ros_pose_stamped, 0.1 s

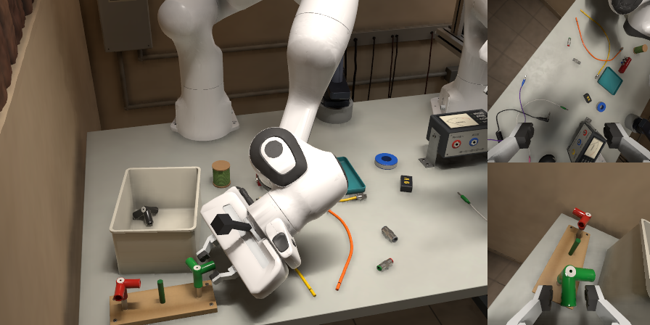R 672 -317 71, 32 -82 -48, -83 -48 27, 36. L 520 221 300, 5 -43 -90, -64 -70 30, 80. Camera 1402 -259 759, -84 0 -55, 1 100 -1
right_pose: {position: {x: 0.6725, y: -0.3174, z: 0.0712}, orientation: {x: 0.777, y: -0.369, z: 0.372, w: 0.349}}
right_gripper: {position: 0.0363}
left_pose: {position: {x: 0.5197, y: 0.2206, z: 0.2998}, orientation: {x: 0.918, y: -0.329, z: 0.097, w: 0.201}}
left_gripper: {position: 0.0800}

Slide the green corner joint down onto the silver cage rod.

right_pose: {position: {x: 0.6647, y: -0.2955, z: 0.0872}, orientation: {x: 0.778, y: -0.369, z: 0.372, w: 0.348}}
left_pose: {position: {x: 0.5197, y: 0.2207, z: 0.2999}, orientation: {x: 0.918, y: -0.329, z: 0.097, w: 0.201}}
